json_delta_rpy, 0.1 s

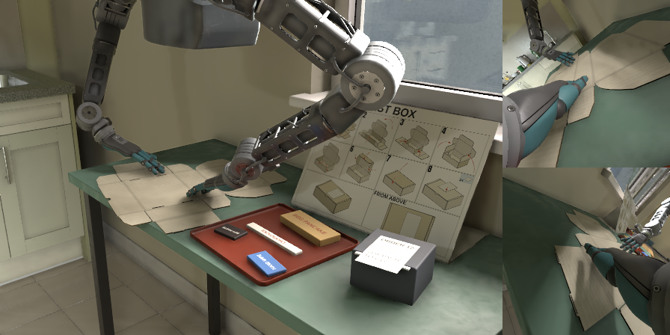R 53 -338 777, -9 9 -99, -64 76 13, 30, tips 56 104 75, 27 142 99, 4 155 100, -17 145 97. L -45 46 778, 3 -11 -99, -18 98 -12, 29, tips 55 -104 75, 27 -142 99, 5 -154 101, -17 -145 97. Base. Camera 508 1123 1330, -48 -81 -33, -86 51 0

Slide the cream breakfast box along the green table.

{"right": {"position": {"x": 12.4, "y": -4.1, "z": -0.5}, "grip": 0.30, "middle": {"middle_x": 0.2, "middle_y": -0.8, "middle_z": 1.8}}, "left": {"position": {"x": 8.2, "y": -4.3, "z": -0.2}, "index": {"index_x": 0.1, "index_y": -0.3, "index_z": -1.4}}}
